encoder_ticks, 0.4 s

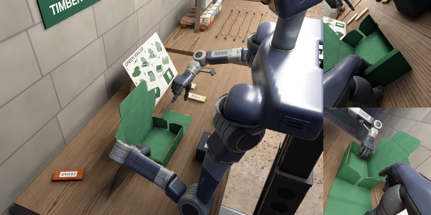R joints 85 65 -104 84 131 -64 -93, 413 -251 973, 11 40 -91, 25 88 41, 67, tips 18 -8 124, 15 104 124, 6 44 75, -10 40 67, -21 39 61. L joints 40 22 -49 81 56 -89 -80, 425 110 868, 0 -5 -100, 0 100 -5, 4, tips 15 -38 123, 20 -57 125, 4 -57 123, -12 -59 120, -28 -58 109. Torso joints 686. Base. Camera 50 733 1767, 33 -70 -63, -91 -42 -1
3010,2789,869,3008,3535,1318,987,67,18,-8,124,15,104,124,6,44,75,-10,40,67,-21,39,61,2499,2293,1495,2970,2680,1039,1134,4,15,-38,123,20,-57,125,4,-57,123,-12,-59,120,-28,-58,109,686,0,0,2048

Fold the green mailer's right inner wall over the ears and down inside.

2918,2847,862,2981,3471,1288,994,40,16,14,110,15,90,125,6,43,75,-10,40,67,-21,39,59,2499,2293,1495,2969,2680,1040,1133,0,16,-57,115,20,-44,120,4,-50,120,-12,-59,120,-28,-58,109,685,0,0,2048
